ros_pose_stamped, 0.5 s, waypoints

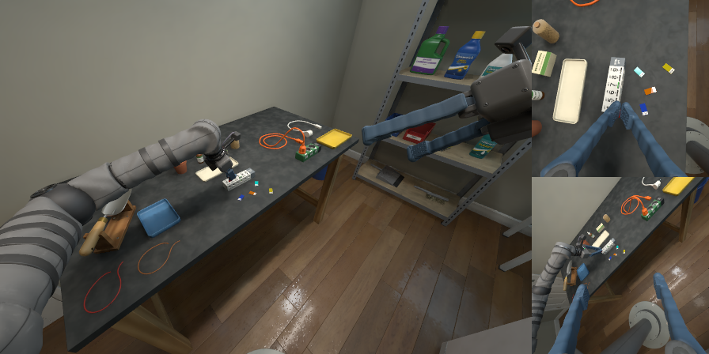R 420 -213 1255, 47 49 -73, 27 -87 -41, 124. L 666 178 953, 40 -11 -91, -70 -67 -23, 0. Camera 104 5 1435, 76 5 -65, 6 -100 0
right_pose: {position: {x: 0.4202, y: -0.2133, z: 1.2548}, orientation: {x: -0.927, y: -0.075, z: -0.275, w: 0.242}}
right_gripper: {position: 0.1240}
left_pose: {position: {x: 0.6657, y: 0.1779, z: 0.9529}, orientation: {x: -0.890, y: 0.402, z: -0.211, w: 0.033}}
left_gripper: {position: 0.0004}

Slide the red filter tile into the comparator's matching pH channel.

left_pose: {position: {x: 0.6794, y: 0.1960, z: 0.9416}, orientation: {x: -0.904, y: 0.385, z: -0.171, w: -0.072}}
left_gripper: {position: 0.0000}
